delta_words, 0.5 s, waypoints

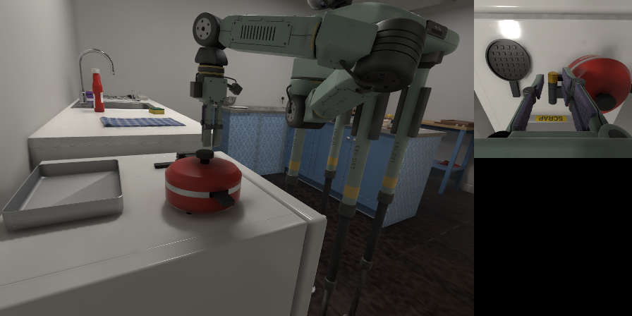R -65 128 591, 0 100 0, 48 0 -88, 33. Base. Camera 1094, 2 29 96, 100 -8 0

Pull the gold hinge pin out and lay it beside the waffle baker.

R right 2 down 36 away 1 tipaway 0 B500500500
